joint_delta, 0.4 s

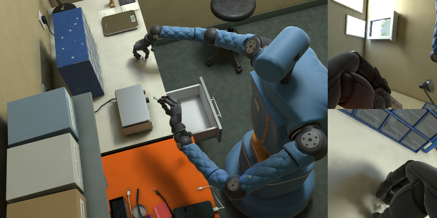R joints 46 56 -13 60 49 -61 7, 601 -658 460, 0 0 -100, 91 -41 0, 24, tips 17 26 123, 25 67 125, 6 67 124, -13 40 67. L joints 79 13 -89 80 45 32 -17, 569 -180 654, 54 -83 -10, 50 42 -76, 1, tips 17 -39 123, 24 -55 124, 6 -57 124, -13 -51 121. Torso joints 241. Camera 645 697 1946, -4 -54 -84, -97 23 -10

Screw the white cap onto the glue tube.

R496498500498499506500501t500501500i500500500m500500500r500500500 L500500500500500500500499t503478491i499515494m500509496r500500500
